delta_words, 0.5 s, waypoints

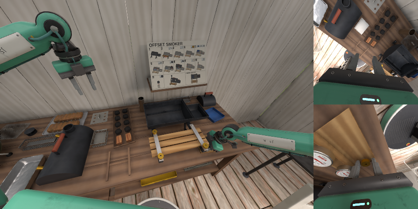R 298 652 327, -42 91 6, -16 0 -99, 36. L -292 240 371, -1 100 0, 72 1 69, 42. Base. Head 6 41. Camera 677, 0 66 75, 100 0 0

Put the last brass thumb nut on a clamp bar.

R left 1 close 36 L right 0 B500500500 E500500
